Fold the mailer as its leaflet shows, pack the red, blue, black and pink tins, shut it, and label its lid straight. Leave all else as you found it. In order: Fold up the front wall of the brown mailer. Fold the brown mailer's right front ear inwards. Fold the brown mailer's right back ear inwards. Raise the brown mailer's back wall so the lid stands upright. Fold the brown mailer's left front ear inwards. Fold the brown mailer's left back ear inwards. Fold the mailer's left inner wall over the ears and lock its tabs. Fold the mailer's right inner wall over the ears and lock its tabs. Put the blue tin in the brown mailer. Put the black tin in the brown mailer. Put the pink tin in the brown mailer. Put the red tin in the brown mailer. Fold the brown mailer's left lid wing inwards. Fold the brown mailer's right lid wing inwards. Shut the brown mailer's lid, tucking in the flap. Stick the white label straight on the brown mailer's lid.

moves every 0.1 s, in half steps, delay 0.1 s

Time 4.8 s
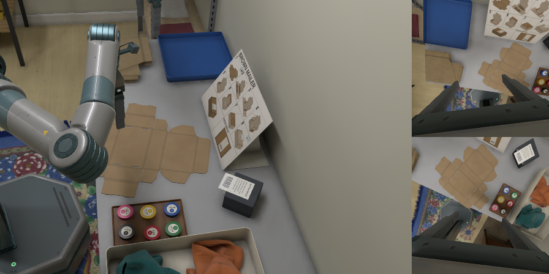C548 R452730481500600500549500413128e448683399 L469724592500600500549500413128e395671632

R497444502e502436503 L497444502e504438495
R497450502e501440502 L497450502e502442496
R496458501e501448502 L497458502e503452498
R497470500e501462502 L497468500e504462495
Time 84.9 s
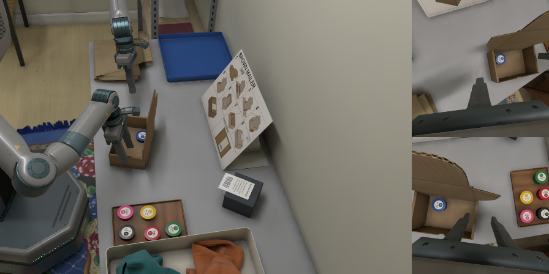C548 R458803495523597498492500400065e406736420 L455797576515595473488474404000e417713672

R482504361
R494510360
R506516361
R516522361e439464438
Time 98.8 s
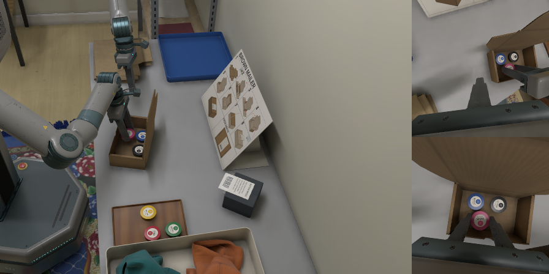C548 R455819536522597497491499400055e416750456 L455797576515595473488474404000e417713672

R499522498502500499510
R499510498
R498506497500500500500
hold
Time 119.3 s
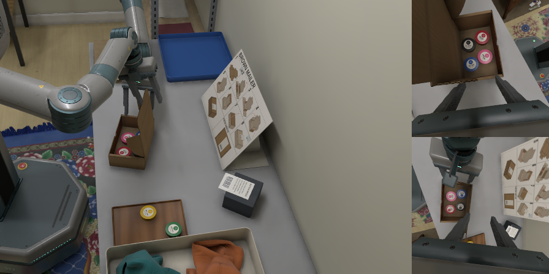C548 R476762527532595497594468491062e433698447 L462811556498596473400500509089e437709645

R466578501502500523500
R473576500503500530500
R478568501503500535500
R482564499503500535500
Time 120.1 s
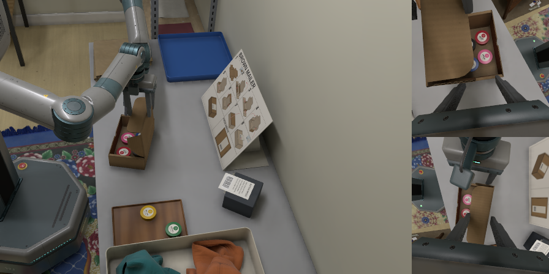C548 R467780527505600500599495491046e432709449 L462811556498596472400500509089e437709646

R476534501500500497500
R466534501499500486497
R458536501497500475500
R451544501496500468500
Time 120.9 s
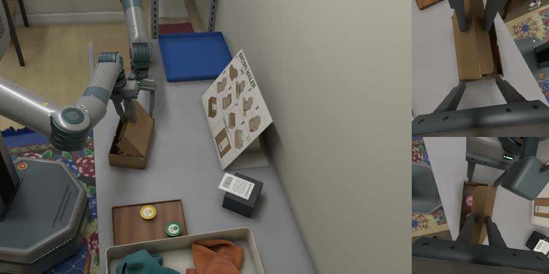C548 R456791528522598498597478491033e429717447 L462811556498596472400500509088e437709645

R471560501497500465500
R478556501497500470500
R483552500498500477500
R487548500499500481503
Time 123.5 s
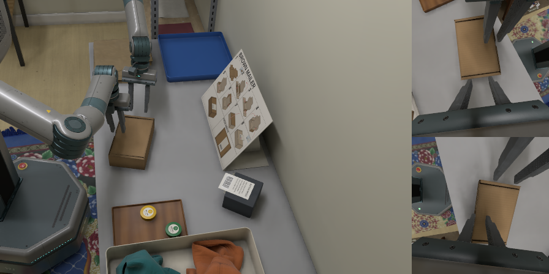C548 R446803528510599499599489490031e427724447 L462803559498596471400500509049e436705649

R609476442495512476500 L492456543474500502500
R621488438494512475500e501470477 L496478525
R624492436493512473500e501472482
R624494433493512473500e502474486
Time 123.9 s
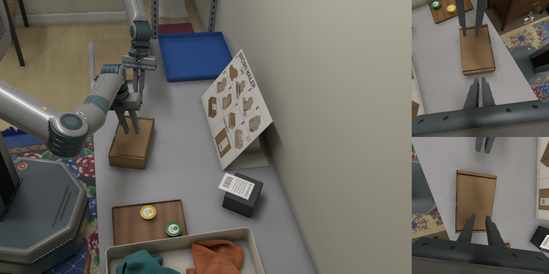C548 R463798520522597495596478485031e427718443 L461795566497592460400500509009e428702662

R623494431491512472500
R623492434493512470500
R621492435491512472500
R621492435493512473500
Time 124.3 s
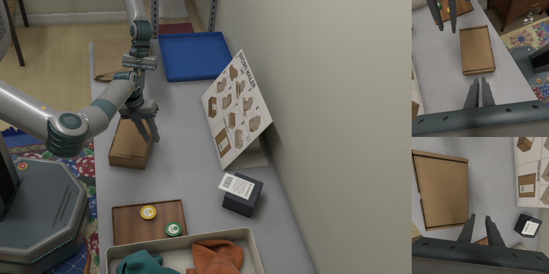C548 R482796510535593489591463480031e428715441 L461795566497591459400500509009e427702663

R623494434493512473500
R623494434494512472500e506498511
R623494434494512472500e506500515
R621492435493512470500e508500521
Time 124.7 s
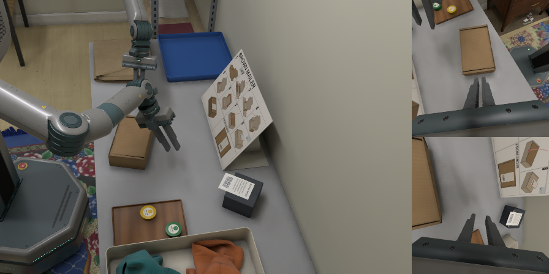C548 R502795500547587483584451476031e428715441 L461795566497591459400500509009e427702663

R622492437493512470500e510502527
R622494437493512470500
R622496437493512473500
R620502436493510473500
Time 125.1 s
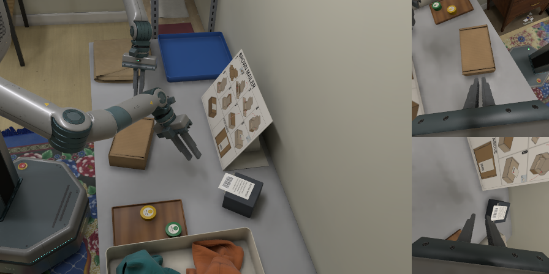C548 R522794490558578477573438473031e429715445 L461796566497591460400500509009e427702663

R612526442495508479500
R597550450
R567550466498502491500
hold
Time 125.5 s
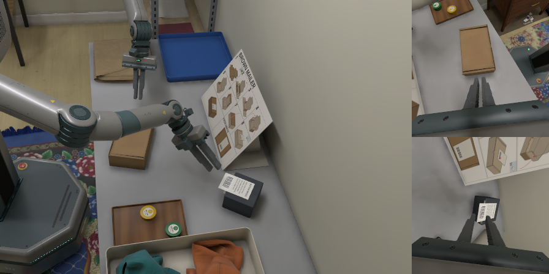C548 R539798482564572472566430471031e431719453 L461795566497591460400500509009e427702663

R512514493
hold
hold
hold
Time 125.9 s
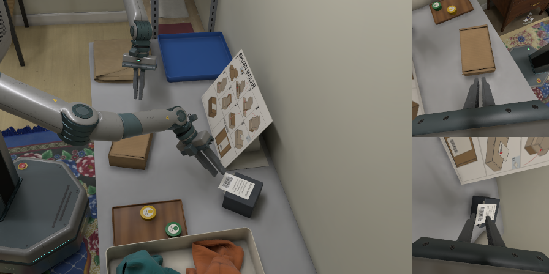C548 R542801480565571472565429472031e431723458 L461795566497591459400500509009e427702663

R504508495
R512514489
R518524484
R525530484
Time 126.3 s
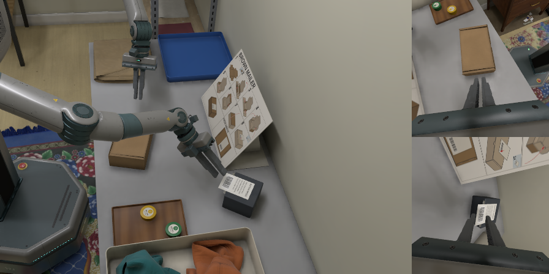C548 R544802480565571472565429472031e431723459 L461795566497591459400500509009e427702663

R530538483
R529536486
R520518487
R508494491
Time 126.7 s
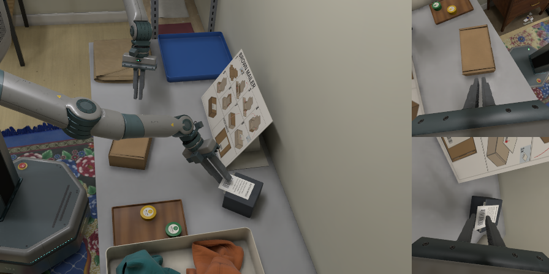C548 R549808477565571472565429472031e431727468 L461796566497591460400500509009e427702663

R502476493
R499470496
R499476496
hold
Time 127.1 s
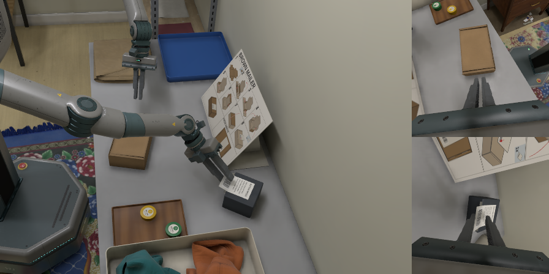C548 R550805477565571472565429472031e431726469 L461795566497591459400500509009e427702663

R497496500
hold
R496500498500500500484
hold
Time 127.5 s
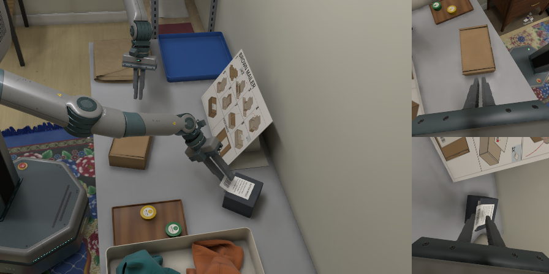C548 R550804477565571472565429472031e431725468 L461796566497591459400500509009e427702663

hold
hold
R496500498500500500486
hold
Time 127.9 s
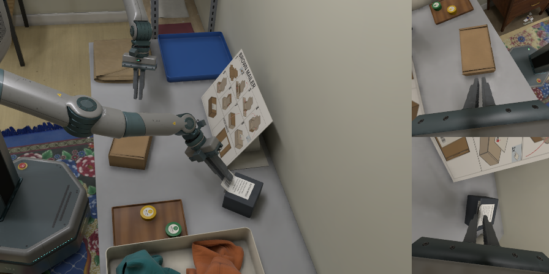C548 R550804477565571472565429472002e431725468 L461796566497591459400500509009e427702663

R499492498
R510456493
R517416490e516446485
R508388494
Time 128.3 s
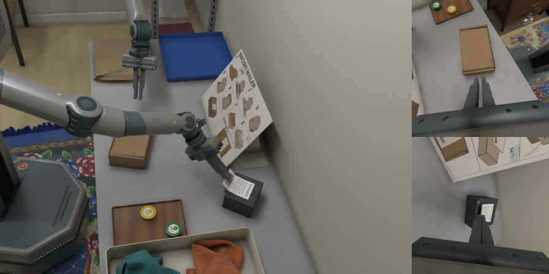C548 R551801476565571472565429472000e432725468 L461796566497591459400500509009e427702663

R482388509500496500500
R439420528500492500500
R403454544500490500500
R378484558500488500500e478478407
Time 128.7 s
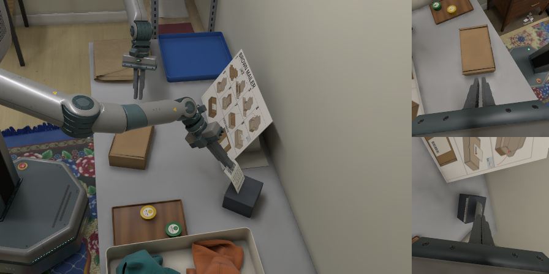C548 R548785478565571473565429473000e433714458 L461796566497591459400500509009e427702663

R368496563500488500500e477488422
R364500566500488500500e480490435
R363502567501488502500
R364502568501488502500
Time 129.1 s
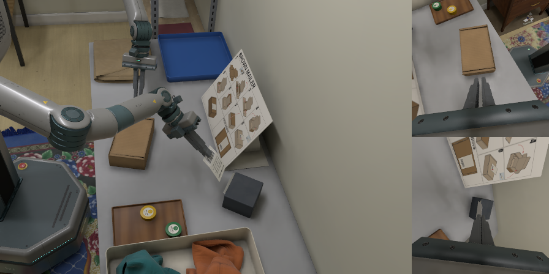C548 R528784488567570477567429478000e429712443 L461796566497591459400500509009e427702663

R364504568501488502500
R363504567501486502500e488506477
R364504568501486502500e490510487
R366504567500488500500e495510496
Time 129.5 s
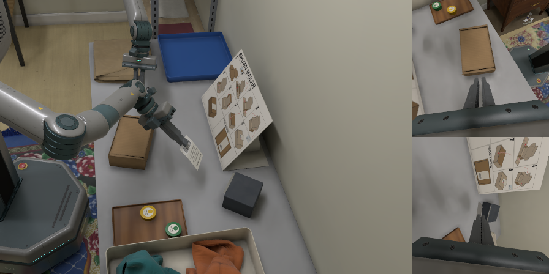C548 R507784499569570482568429482000e427713437 L461795566497591459400500509009e427702663

R364504568500488500500e498514504
R364504568500488500500
R364504568500488500500
R364504568501488502500
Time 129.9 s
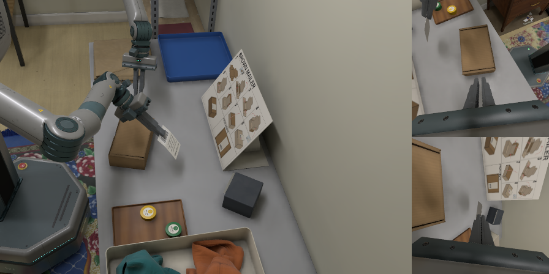C548 R487784509570570487569429487000e426715437 L461796566497591459400500509009e427702663

R366504567500488500500e507528537
R373514564500488500500e508532544
R386524557500488500500
R420522540
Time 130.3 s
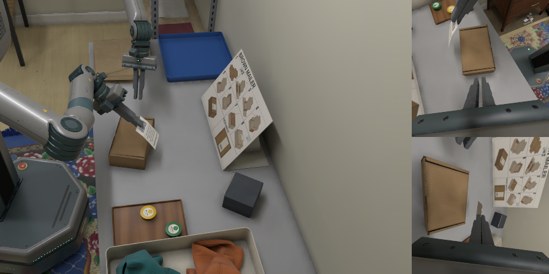C548 R467785519571570492570429491000e426720442 L461795566497591459400500509009e427702663

hold
hold
hold
hold
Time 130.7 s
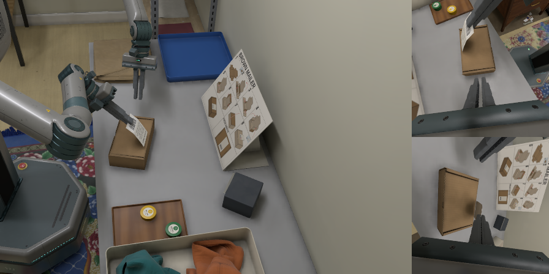C548 R459787523571570494570429493000e426724446 L461795566497591459400500509009e427702663

R497502500
hold
hold
R490514500 L508502457510500500500
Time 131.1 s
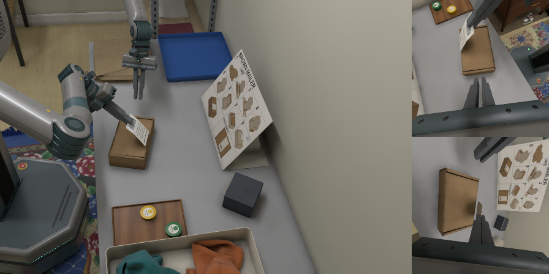C548 R459787523571570494570429493000e426724446 L461796566497591459400500509009e428702663

R483526500 L517504415520500497500
R482530499 L527506375530502497500e594482341
R486528495 L531508360532500496500e593478317
R485526496 L530506356534500495500
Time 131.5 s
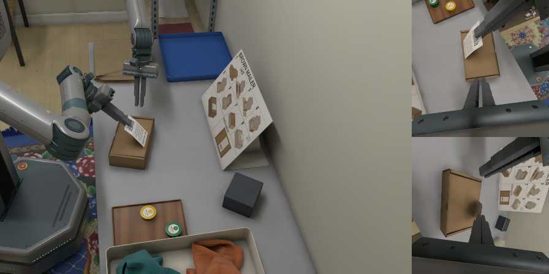C548 R457789524571570494570429493000e426727446 L463796557497594467400500509009e435702651

R478528501499500496500 L530506359534500495500
R471534504500500493500 L528504360534500495500
R465542503497500490500 L527504368532500496500
R467548502499500488500 L519502401525500497500
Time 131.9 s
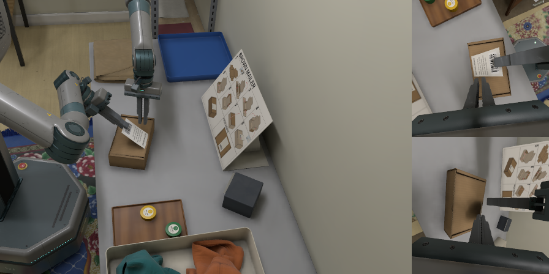C548 R454794524572569493569428493000e424730448 L469797532498599486400500509009e447699621

R470552503499500488500e486540518 L507508442e507496405
R475554503499500488500e488538517 L490544480511500494500e498512444
R479552505499500488500e488534517 L474580499510500490500
R486538505498500491500 L474590502508500491500
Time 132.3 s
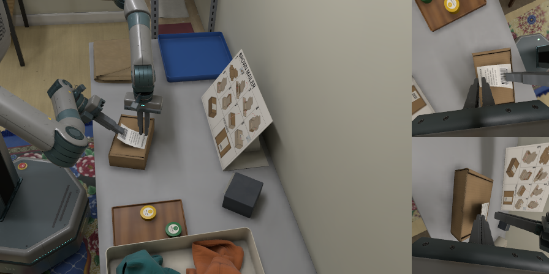C548 R450802524576564493564423494000e422738450 L470800522500600496400500509009e449699601

L482576503
L493546500
hold
hold
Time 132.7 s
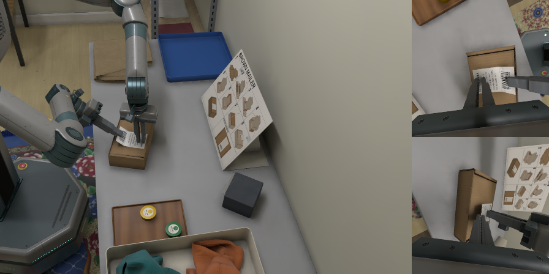C548 R449806524578562493561421494000e420741452 L468810522503600500400503509009e448705596

hold
R497502500500498500512
hold
hold
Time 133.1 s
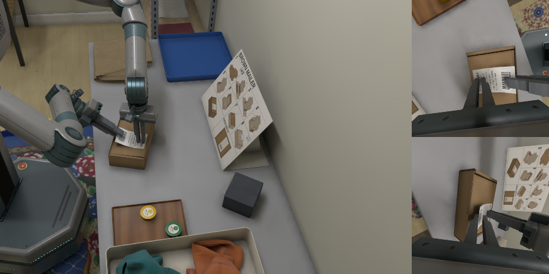C548 R449806524579562493561421495012e420741452 L468810522503600500400503509009e448706596

R500500500500500500500
R498500501 L496512501500500500500
R488496501
R474492502 L496510501
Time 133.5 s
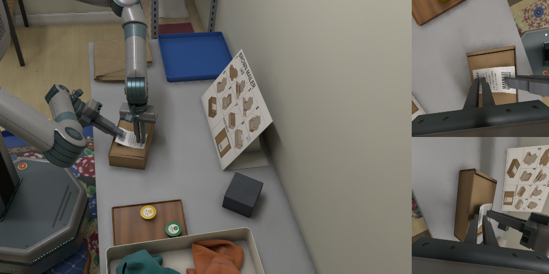C548 R449806524579561493561421495012e420741452 L468810522504600500400504509009e448706596

R456486501 L496498501
R439482495501500502500 L491486502
R433474467508498511500e490488453 L461484504
R437466435517496522540e483456393 L430490507
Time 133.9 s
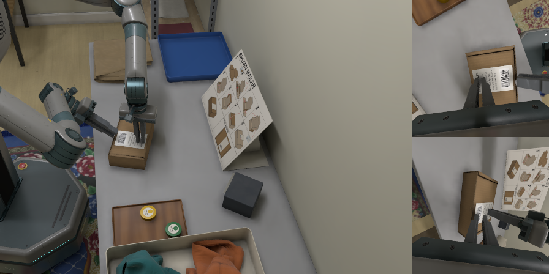C548 R442804524578562494562422494012e420743452 L467810522503600500400503509009e448705596

R457464402521496532540e476416336 L430508507
R479468381523496538540 L454526505
R502472372523498541540 L481526501
R514474368521498542533 L493516500
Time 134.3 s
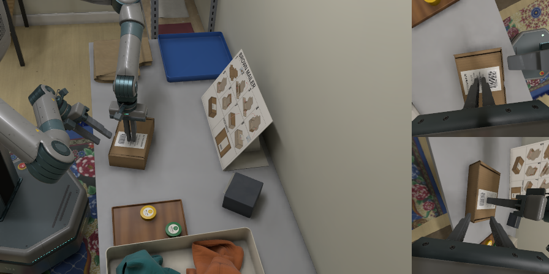C548 R436798509567574502574434488071e416734433 L459811523504600500400504509009e449705598

R521474367521498542500e405350321 L496498501
R522476375520500540500 L491486502
R518480410516500528500 L459484505
L433490507e502486506
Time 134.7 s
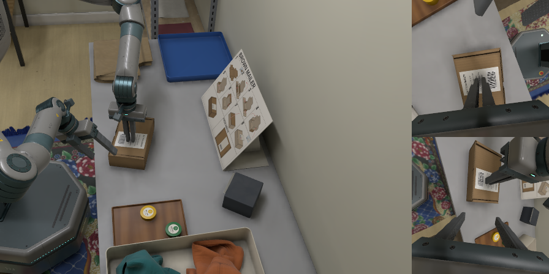C548 R439795488549587511587453483090e403713404 L458810523503600500400503509009e449705598

L432510508
R499498498 L454526509
L481526504
R500502500 L492516503
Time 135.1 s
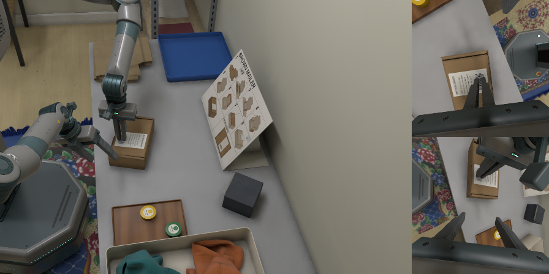C548 R440793485545588514589458482090e397706397 L449811524504600500400504509009e449704599

L496494501
L497472502500500500540
L503438510500500500540
L513408520498500501540
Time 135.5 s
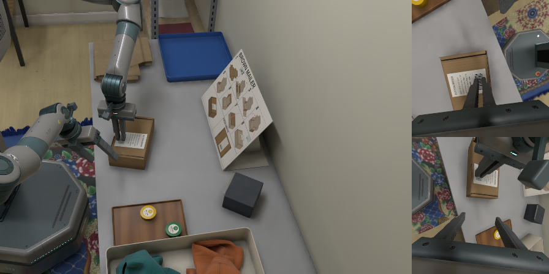C548 R440794484545588514589458482090e397706397 L449809524504600500400504509026e449705599

L525396537495500504540e505420561
L536396548491500504540
L543400558488500507532
L544406557486500508500
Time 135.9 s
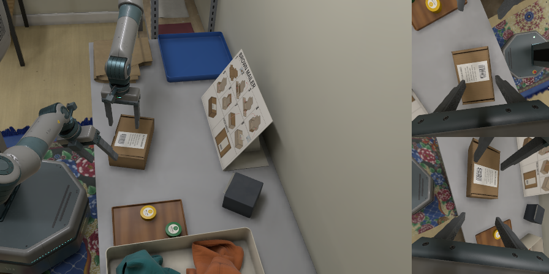C548 R440793484545588514589458482090e397706397 L453794529502600497400503509103e449694607

L533432545
hold
hold
hold
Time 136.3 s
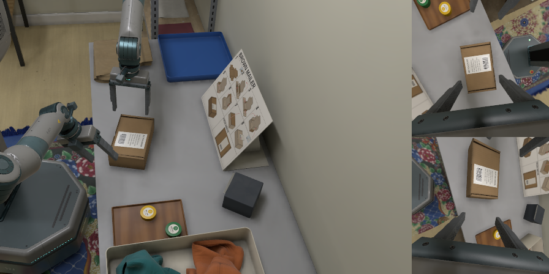C548 R440793485545588514589458482090e397706397 L458783536499600492400500509110e448688620

hold
hold
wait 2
R498500504
R498500507 L498502504
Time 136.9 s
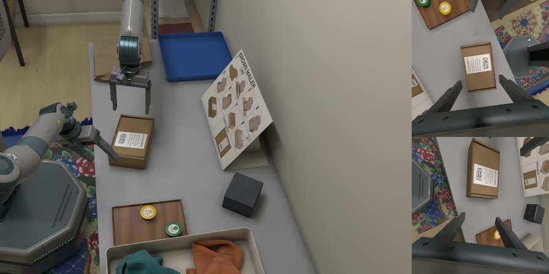C548 R440793484545588514589458482090e397706397 L458783536499600492400500509110e448687620

hold
R498502504
hold
L497500502
